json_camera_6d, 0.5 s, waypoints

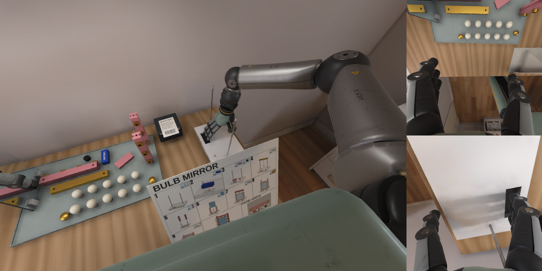R 89 -19 799, -8 59 80, -95 19 -24, 126, tips 0 -77 144, 23 73 147, 0 75 146, -23 76 145. L -420 111 292, 0 60 80, 95 -24 18, 126, tips 0 76 145, 23 -74 147, 0 -74 147, -23 -74 147. Base. Head -17 53. Camera 1429, 0 -60 -80
{"right": {"position": [0.089, -0.019, 0.799], "rotation": [0.293, 0.784, -0.547, -0.953, 0.191, -0.236], "gripper": 0.126, "thumb": [0.000, -0.077, 0.144], "index": [0.023, 0.073, 0.147], "middle": [0.000, 0.075, 0.146], "ring": [-0.023, 0.076, 0.145]}, "left": {"position": [-0.420, 0.111, 0.292], "rotation": [-0.297, -0.761, 0.577, 0.955, -0.237, 0.179], "gripper": 0.126, "thumb": [0.000, 0.076, 0.145], "index": [0.023, -0.074, 0.147], "middle": [0.000, -0.074, 0.147], "ring": [-0.023, -0.074, 0.147]}, "base": [0.000, 0.000, 0.000], "head": [-0.301, 0.921]}

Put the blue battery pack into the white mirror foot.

{"right": {"position": [0.092, -0.072, 0.721], "rotation": [0.293, 0.783, -0.549, -0.953, 0.196, -0.229], "gripper": 0.126, "thumb": [0.000, -0.080, 0.143], "index": [0.023, 0.077, 0.145], "middle": [0.000, 0.078, 0.144], "ring": [-0.023, 0.078, 0.144]}, "left": {"position": [-0.420, 0.112, 0.292], "rotation": [-0.297, -0.761, 0.576, 0.955, -0.237, 0.179], "gripper": 0.126, "thumb": [0.000, 0.076, 0.145], "index": [0.023, -0.074, 0.147], "middle": [0.000, -0.074, 0.147], "ring": [-0.023, -0.074, 0.147]}, "base": [0.000, 0.000, 0.000], "head": [-0.300, 0.919]}
